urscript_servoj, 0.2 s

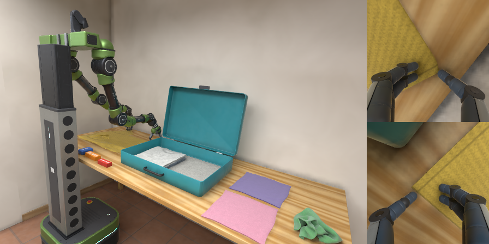R joints -3 11 77 -29 -62 -129, 582 -236 20, -3 2 -100, -76 64 3, 40, tips 0 -29 145, 12 28 146, -12 28 146. L joints 1 36 38 -19 -40 -150, 715 249 19, -3 -1 -100, 94 34 -3, 36, tips 0 27 146, 12 -26 146, -12 -26 147. Torso joints 691. Base. Camera -759 -1422 636, 81 54 -23, 57 -82 6
servoj([-0.0571, 0.1979, 1.3476, -0.5017, -1.0828, -2.2502]) # right
rq_move(175) # right
set_thumb([0.000, -0.029, 0.145]) # right
set_index([0.012, 0.028, 0.146]) # right
set_middle([-0.012, 0.028, 0.146]) # right
servoj([0.0124, 0.6333, 0.6700, -0.3231, -0.6904, -2.6193]) # left
rq_move(183) # left
set_thumb([0.000, 0.027, 0.146]) # left
set_index([0.012, -0.026, 0.146]) # left
set_middle([-0.012, -0.026, 0.147]) # left
set_torso([0.691])
set_base([0.000, 0.000, 0.0000])

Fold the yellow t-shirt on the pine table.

servoj([-0.0569, 0.2047, 1.3176, -0.5077, -1.0620, -2.2376]) # right
rq_move(174) # right
servoj([0.0121, 0.6547, 0.6101, -0.3398, -0.6536, -2.5981]) # left
rq_move(182) # left
set_thumb([0.000, 0.028, 0.146]) # left
